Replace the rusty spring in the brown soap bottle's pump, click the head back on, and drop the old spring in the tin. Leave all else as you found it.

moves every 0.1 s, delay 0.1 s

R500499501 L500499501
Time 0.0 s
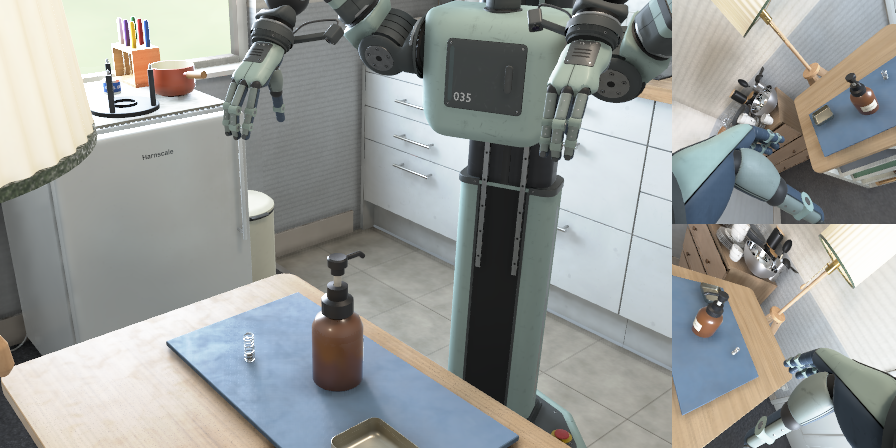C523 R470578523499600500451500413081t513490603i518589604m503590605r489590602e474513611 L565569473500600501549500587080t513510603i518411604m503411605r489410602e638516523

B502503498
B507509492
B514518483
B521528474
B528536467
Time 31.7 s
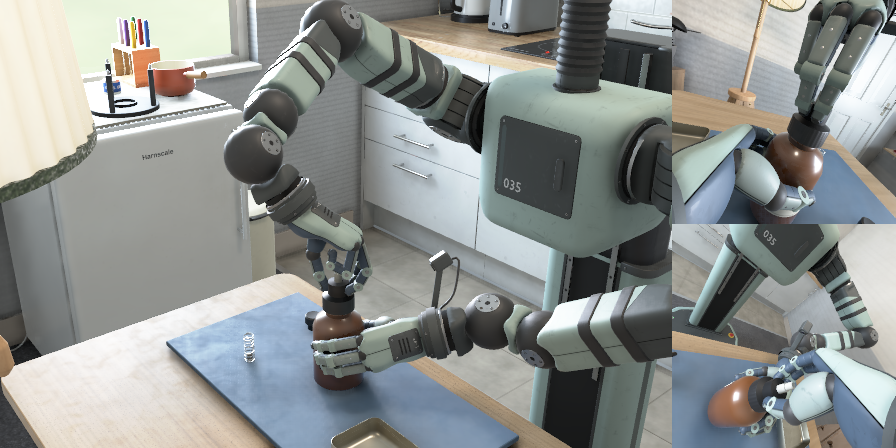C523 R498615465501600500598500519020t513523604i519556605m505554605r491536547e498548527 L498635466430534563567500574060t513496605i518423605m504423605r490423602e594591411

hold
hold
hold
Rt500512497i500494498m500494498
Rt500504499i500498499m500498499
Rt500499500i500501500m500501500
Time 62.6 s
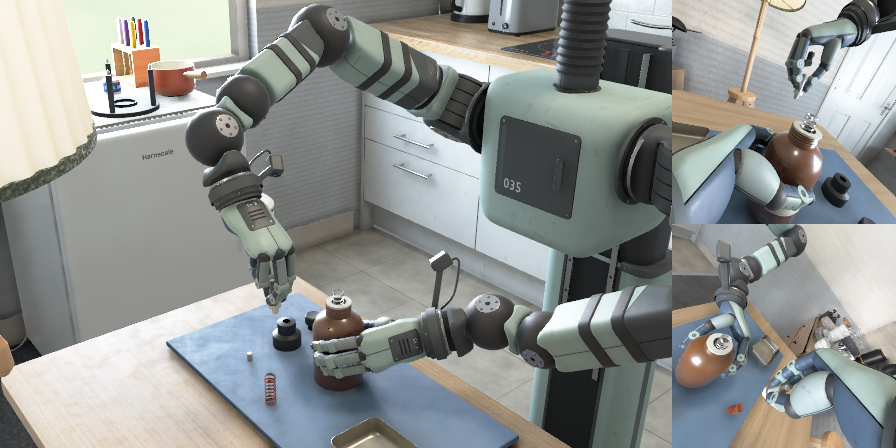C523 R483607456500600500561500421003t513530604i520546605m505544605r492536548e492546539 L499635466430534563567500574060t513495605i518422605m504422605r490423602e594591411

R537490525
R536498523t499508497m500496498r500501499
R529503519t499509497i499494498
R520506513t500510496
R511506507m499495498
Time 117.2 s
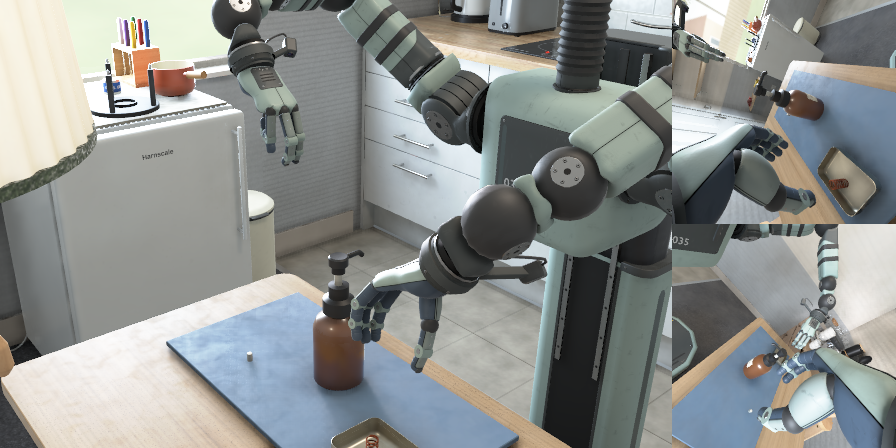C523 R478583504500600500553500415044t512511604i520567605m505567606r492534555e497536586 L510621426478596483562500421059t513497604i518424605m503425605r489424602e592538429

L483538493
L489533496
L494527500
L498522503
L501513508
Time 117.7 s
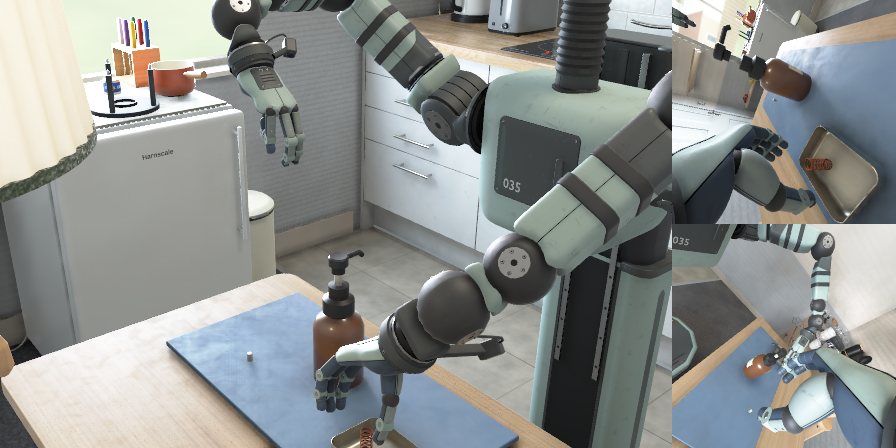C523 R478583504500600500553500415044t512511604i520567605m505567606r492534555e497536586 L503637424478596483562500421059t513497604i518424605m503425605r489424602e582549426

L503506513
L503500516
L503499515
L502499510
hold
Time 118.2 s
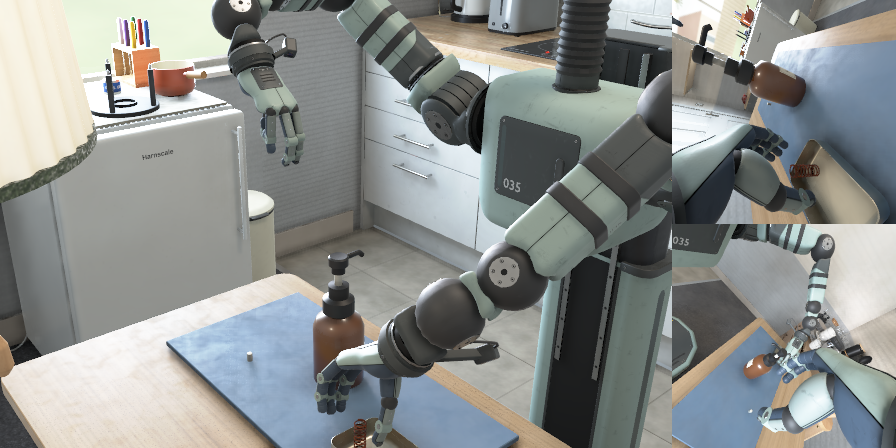C523 R478583504500600500553500415044t512511604i520567605m505567606r492534555e497536586 L504640431478596483562500421059t513497604i518424605m503425605r489424602e582548427

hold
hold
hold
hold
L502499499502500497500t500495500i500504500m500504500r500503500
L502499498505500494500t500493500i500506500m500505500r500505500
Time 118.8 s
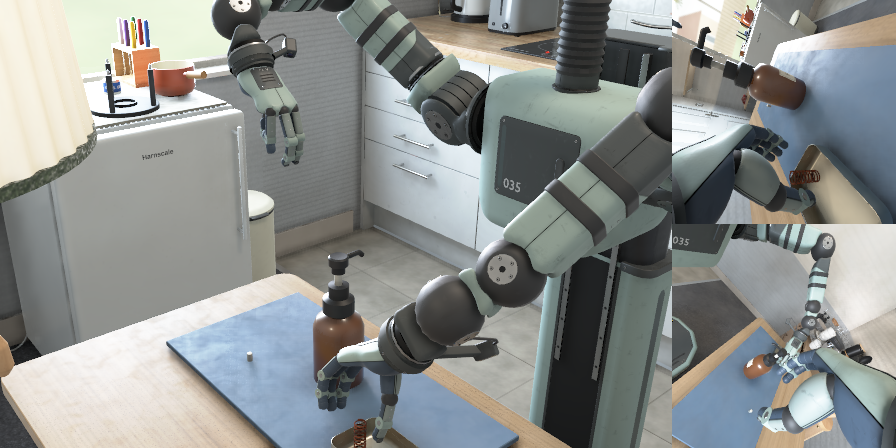C523 R478583504500600500553500415044t512511604i520567605m505567606r492534555e497536586 L504640431479597484562500421058t513496604i518425605m503426605r489424602e581548427

L502499497507500491500i500506500m500505500r500505500
L503500497508500489500t500495500i500506500m500505500r500505500
L503499497509500488500t500495500i500505500m500505500r500505500
L503499497510500488500i500505500m500505500r500505500
L502499496509500489500t500496500i500505500m500505500r500505500
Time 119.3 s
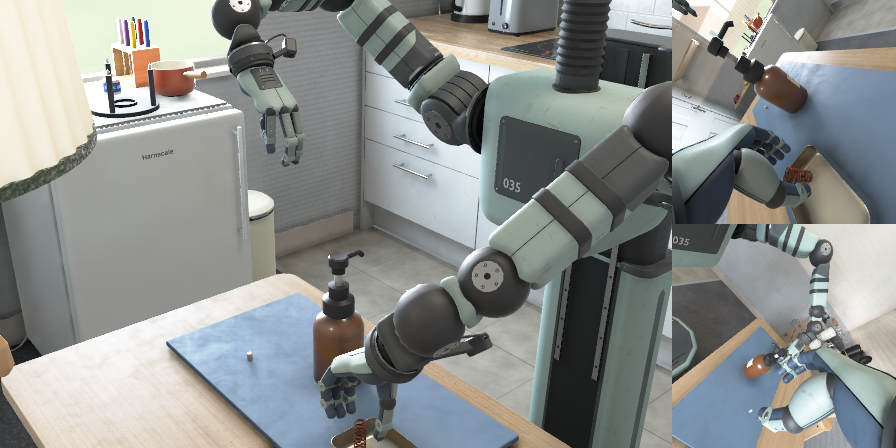C523 R478583504500600500553500415044t512511604i520567605m505567606r492534555e497536586 L506639430499600499561500421040t513487604i518434605m503434605r490433602e578553426

L502500497508500490500t500496500i500505500m500505500r500505500
L502500498506500493500i500505500m500505500r500505500
L502500499504500495500t500497500i500504500m500505500r500505500
Lt499496500i500504500m500505500r500505500
L501499500i500504500m500505500r500505500
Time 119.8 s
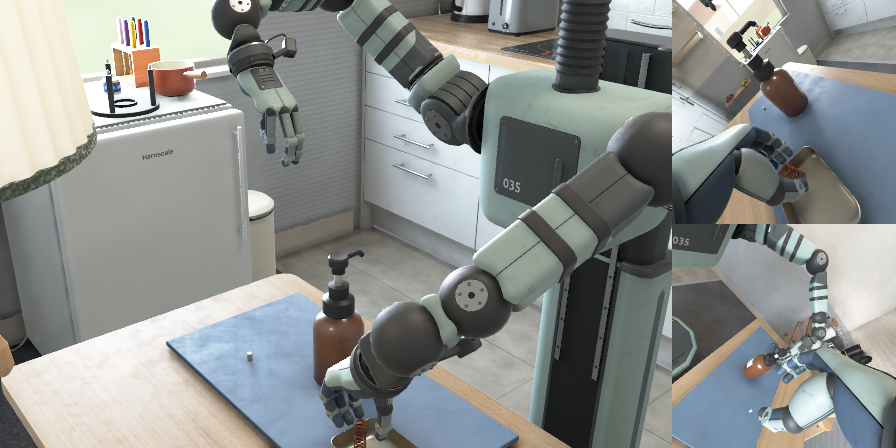C523 R478583504500600500553500415044t512511604i520567605m505567606r492534555e497536586 L506640429511599508561500421028t513483604i518441605m503442605r490440602e575559425

Lt500496500i500504500m500505500r500505500
Lt500496500i500504500m500505500r500505500
Lt500496500i500504500m500505500r500505500
Lt500496500i500505500m500505500r500505500
Lt500496500i500505500m500506500r500505500
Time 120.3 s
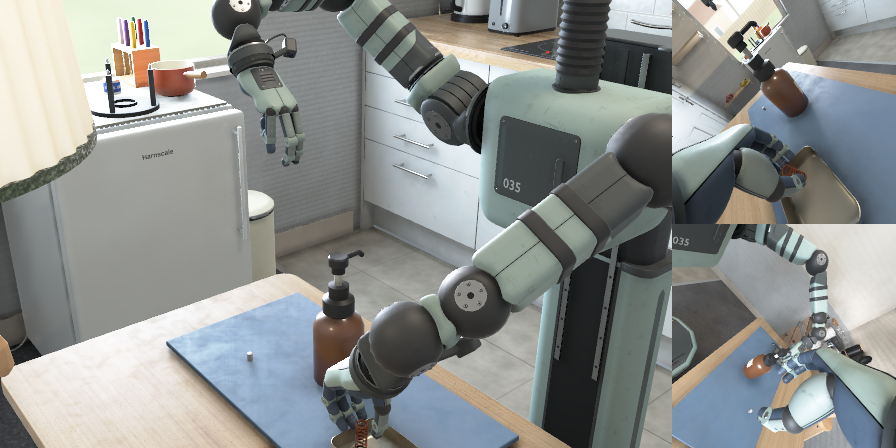C523 R478583504500600500553500415044t512511604i520567605m505567606r492534555e497536586 L506640429511599508561500421016t513477604i518448605m503449605r490448602e575559425

Lt500496500i500505500m500506500r500505500
Lt500496500i500505500m500506500r500505500
Lt500499500i500505500m500501499r500505500
Lt500501500i500505500r500505500
Lt500497500i500502500m501503499r500505500
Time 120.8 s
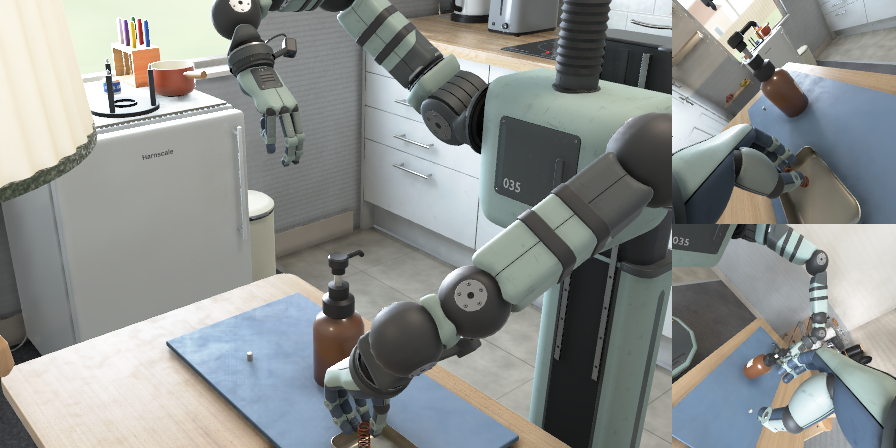C523 R478583504500600500553500415044t512511604i520567605m505567606r492534555e497536586 L507640429511599508561500421008t513475605i518455606m503453605r489455602e575559425

Lt500492498i499502498m501505499r500505500
Lt501488497i499503498
Lt500488496i500503498m500506498
L503499500498500503500i500503499m500507497
L505499500495500507500m500509496r500501500
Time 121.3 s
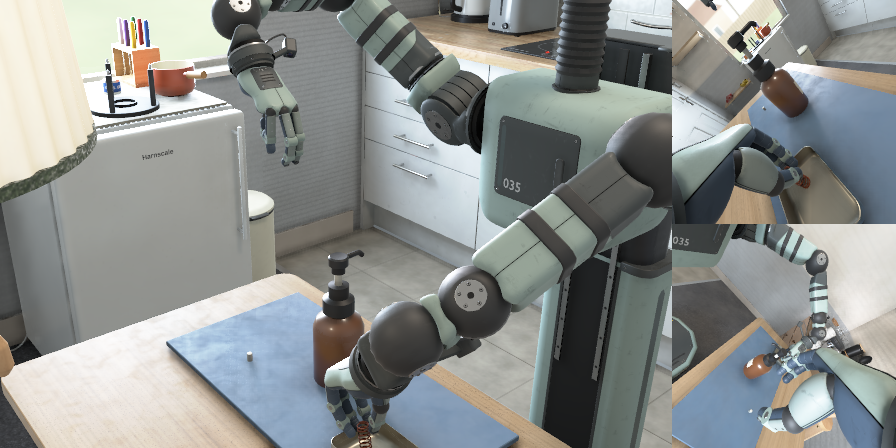C523 R478583504500600500553500415044t512511604i520567605m505567606r492534555e497536586 L507640429508599506561500421001t515469603i517459603m503453607r489460602e576558425

L507498500492500511500t498493498
L508498501490500513500
L508499501488500514500
L508500501488500515500
L508501500488500515500e516489498
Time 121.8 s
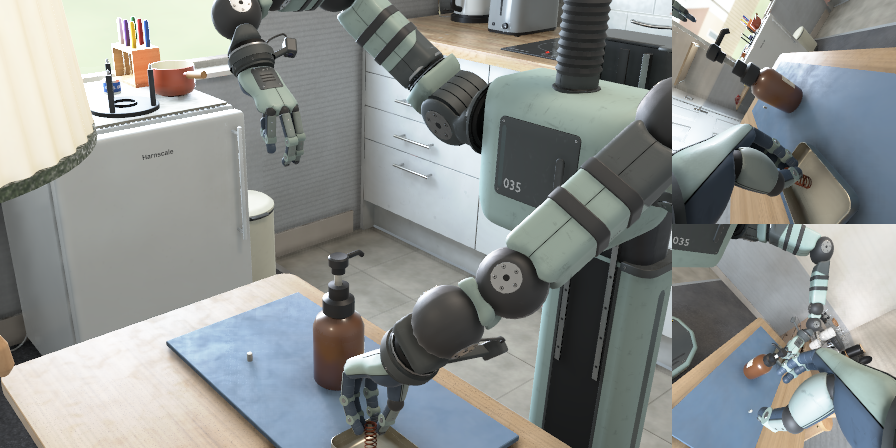C523 R478583504500600500553500415044t512511604i520567605m505567606r492534555e497536586 L509639428486598489561500421001t514470604i517459603m502454607r489461602e583548426

L508502500489500515500
L508503500489500515500
L508504500488500515500
L508504500488500514500t497492498i500502500m502509496r500501500
L508503500489500514500
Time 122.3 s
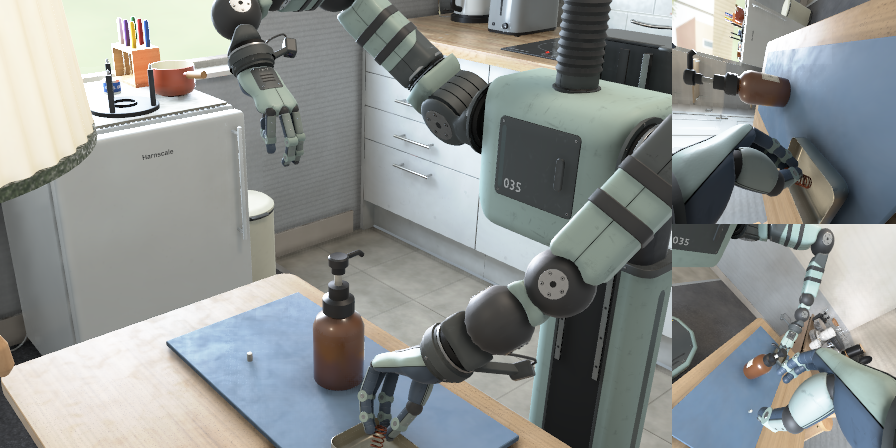C523 R478583504500600500553500415044t512511604i520567605m505567606r492534555e497536586 L512641428461587470561500421001t514470604i517460604m502454607r489461603e590546424

L507503500490500512500
L506503500492500510500
L504501501496500506500
L502500500
hold
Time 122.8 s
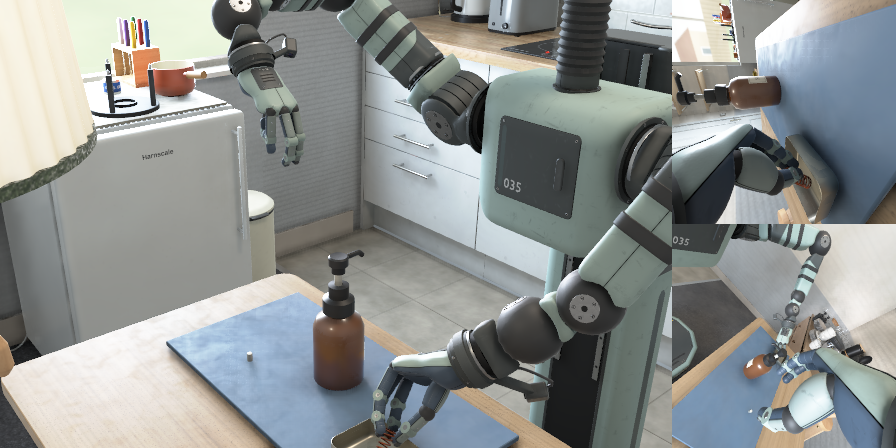C523 R478583504500600500553500415044t512511604i520567605m505567606r492534555e497536586 L514642427449577461561500421001t514471604i517460604m504454607r489462602e594548421

hold
Lt497493498m500507497
L501500501t499498499i500501500m500502499
Lt500501500i500499500m501500500
Lm501499500r500499500
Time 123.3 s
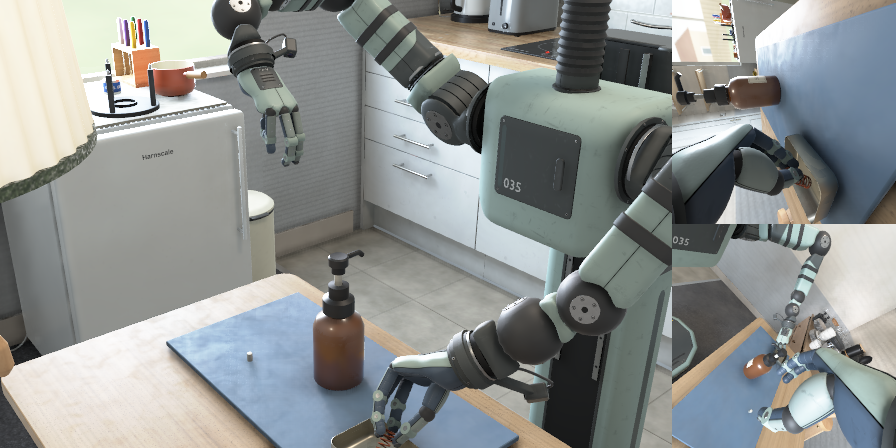C523 R478583504500600500553500415044t512511604i520567605m505567606r492534555e497536586 L514642427449577461561500421002t514472605i517460604m503453607r489462602e594548421

Lt500501500i500498500r500498500
Li500498500m500499499
Lt500503500i500496500m500497499r500496500
Lt500506500i500490501m500492499r500492500
Lt499509500i500486502m500490499r500486500
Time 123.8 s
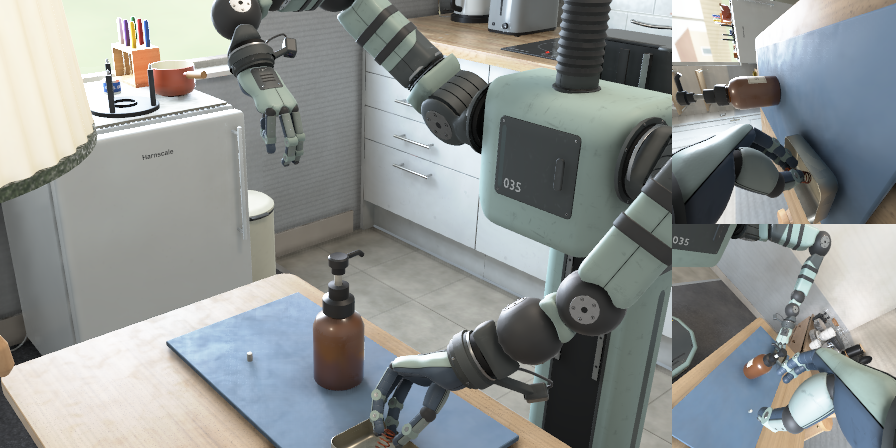C523 R478583504500600500553500415044t512511604i520567605m505567606r492534555e497536586 L514642427449577461561500421014t514477605i517453604m504447606r489455602e593548421

L501497500t499510500i500485501m500490499r500485500
L501487501t499508499i500488500m499492499r500485500
L502475501t499498500i500499500m499502500r500496500
L503464503502500497500t500499500i500499500m500501500r500497500
L506457505506500493500t500503500i500496500m500497500r500495500
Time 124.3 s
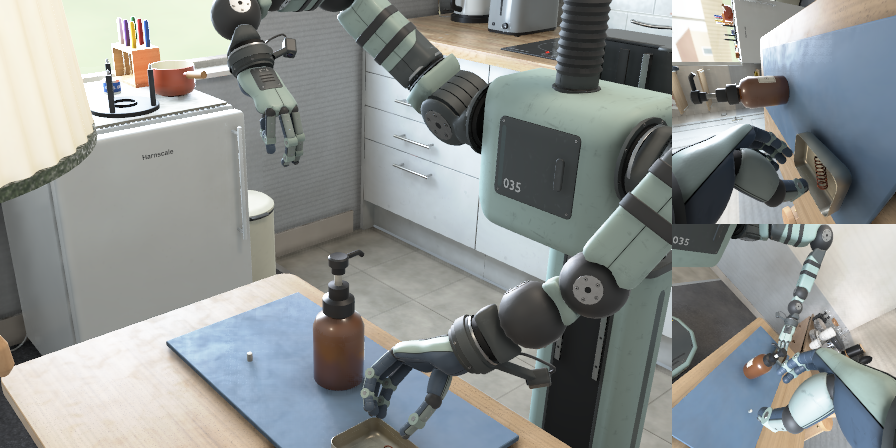C523 R478583504500600500553500415044t512511604i520567605m505567606r492534555e497536586 L514633428450578462561500421028t513482605i517442605m503441606r489442602e597541424

L508454507509500489500t500508500i500491500m500492500r500491500
L510455508511500486500t500510500i500489500m500490500r500489500
L511457508511500485500t500511500i500489500m500489500r500489500
L510460507510500486500t500509500i500491500m500491500r500491500
L509466506509500489500
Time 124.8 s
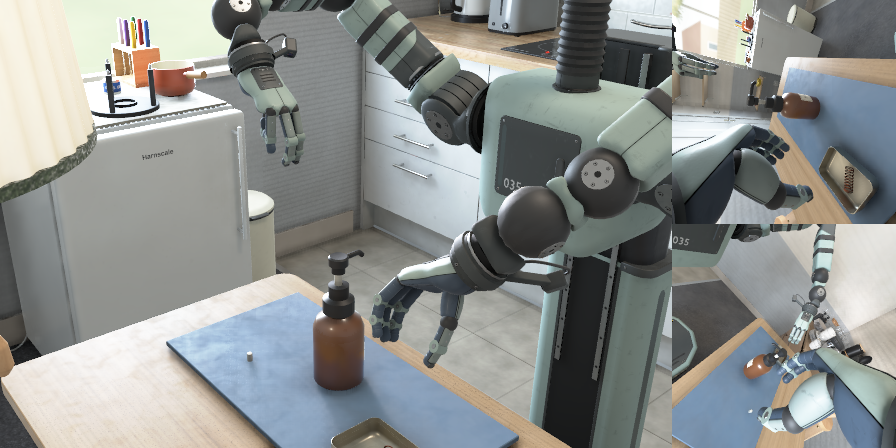C523 R478583504500600500553500415044t512511604i520567605m505567606r492534555e497536586 L520611432471593477562500421055t513495605i517427605m503427606r489427603e605528435

L507474506507500492500t500502500
L504486503504500495500
L502495501
hold
hold
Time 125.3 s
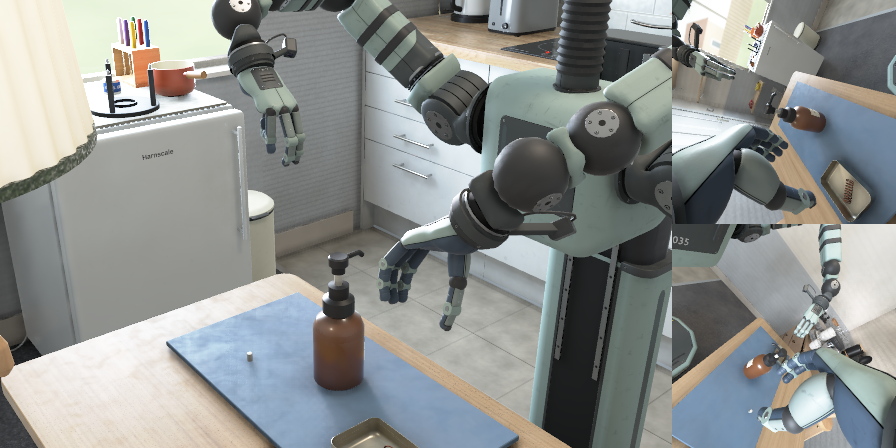C523 R478583504500600500553500415044t512511604i520567605m505567606r492534555e497536586 L522604433478596483561500421059t513497605i517425605m503425606r489425602e607526437

hold
hold
hold
hold
hold
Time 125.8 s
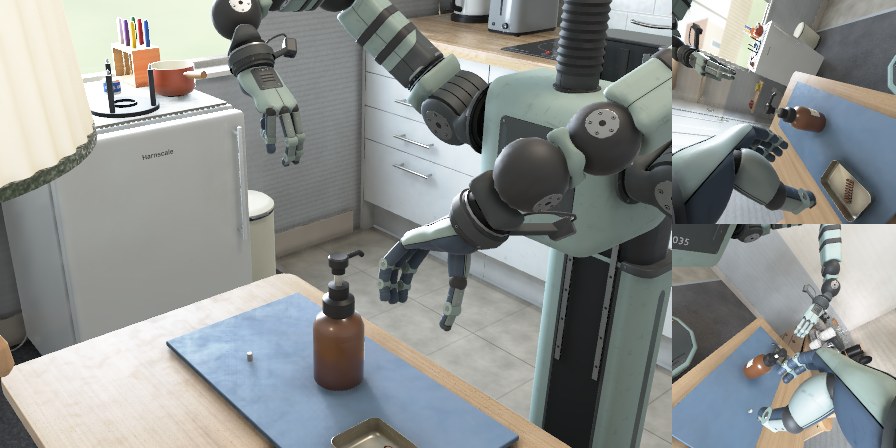C523 R478583504500600500553500415044t512511604i520567605m505567606r492534555e497536586 L522604433478596483561500421059t513497605i517425605m503425606r489425602e607526437

hold
hold
hold
hold
hold
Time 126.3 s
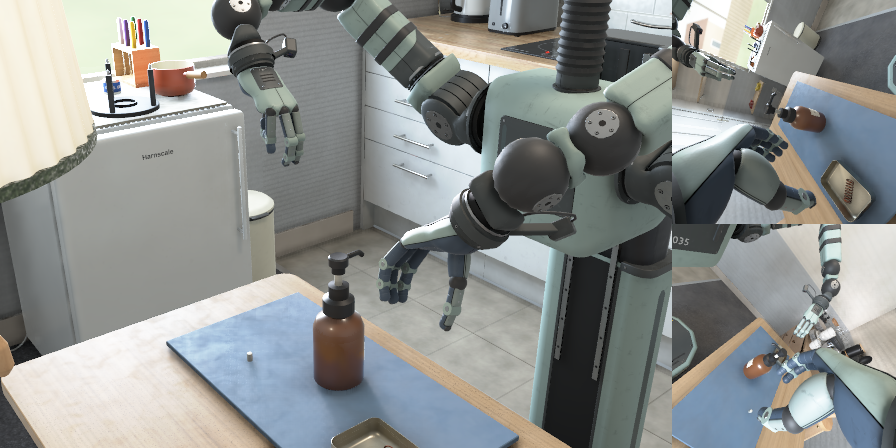C523 R478583504500600500553500415044t512511604i520567605m505567606r492534555e497536586 L522604433478596483561500421059t513497605i517425605m503425606r489425602e607526437

done
